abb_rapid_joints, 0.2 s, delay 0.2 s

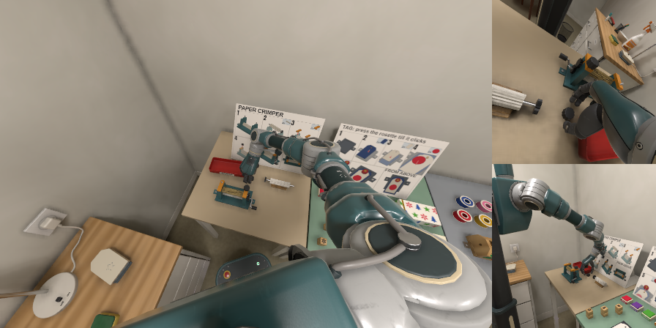R joints 53 27 -83 44 107 -80 -126, 498 -166 27, 0 -1 -100, -69 72 0, 41, tips 15 19 124, 24 75 125, 6 75 125, -10 40 66, -21 39 59. Torso joints 872. Base. Head -17 57. Camera 122 -23 779, 51 -15 -84, -29 -96 0
MoveAbsJ [53.5,26.9,-82.6,44.2,106.5,-79.5,-126.1], vmax, fine, tool0;
g_MoveTo 41.2;
Set_thumb [15.2,18.6,124.4];
Set_index [23.6,75.2,125.5];
Set_middle [6.4,74.6,125.3];
Set_ring [-10.3,40.1,65.7];
Set_little [-21.1,39.4,58.5];
Set_torso [871.6];
Set_base [0.0,0.0,0.0];
Set_head [-16.8,57.3];

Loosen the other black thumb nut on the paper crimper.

MoveAbsJ [53.4,43.8,-80.0,73.2,108.6,-64.5,-93.3], vmax, fine, tool0;
g_MoveTo 41.7;
Set_thumb [15.3,17.6,124.4];
Set_index [23.6,75.8,125.5];
Set_middle [6.4,75.2,125.3];
Set_ring [-10.4,40.1,66.0];
Set_little [-20.8,39.3,59.8];
Set_torso [870.2];
Set_base [0.1,0.0,0.0];
